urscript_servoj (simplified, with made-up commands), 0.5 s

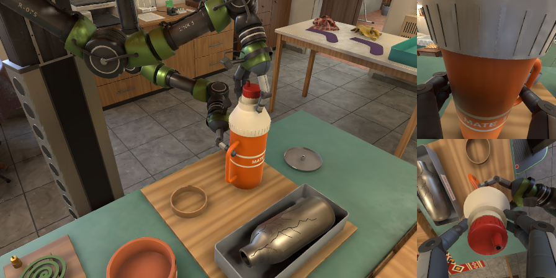R joints -41 44 71 -36 -95 -123, 611 151 1148, 0 0 -100, -90 44 1, 56, tips 0 -36 145, 12 36 146, -12 37 146. L joints 10 -5 88 84 -65 3, 607 151 1003, 95 -26 -20, -27 -96 0, 96, tips 0 55 145, 12 -58 146, -12 -58 146. Torso joints 764. Base. Camera 936 -453 1520, -49 64 -59, 80 60 -1
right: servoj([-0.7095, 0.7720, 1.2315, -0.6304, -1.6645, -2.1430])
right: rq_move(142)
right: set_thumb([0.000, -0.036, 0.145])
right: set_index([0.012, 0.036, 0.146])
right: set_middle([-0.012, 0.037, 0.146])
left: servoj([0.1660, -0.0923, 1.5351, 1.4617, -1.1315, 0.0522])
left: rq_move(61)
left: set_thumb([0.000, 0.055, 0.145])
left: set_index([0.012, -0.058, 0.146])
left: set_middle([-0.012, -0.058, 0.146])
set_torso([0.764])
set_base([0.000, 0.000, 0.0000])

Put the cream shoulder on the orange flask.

right: servoj([-0.7211, 0.9161, 0.9498, -0.7447, -1.9530, -1.5826])
right: rq_move(131)
right: set_thumb([0.000, -0.040, 0.145])
right: set_index([0.012, 0.040, 0.146])
right: set_middle([-0.012, 0.040, 0.146])
left: servoj([-0.1834, -0.1941, 1.6286, 1.5163, -0.2796, 0.1329])
left: rq_move(91)
left: set_thumb([0.000, 0.028, 0.144])
left: set_index([0.012, -0.034, 0.147])
left: set_middle([-0.012, -0.034, 0.147])
set_base([0.000, 0.000, -0.0002])
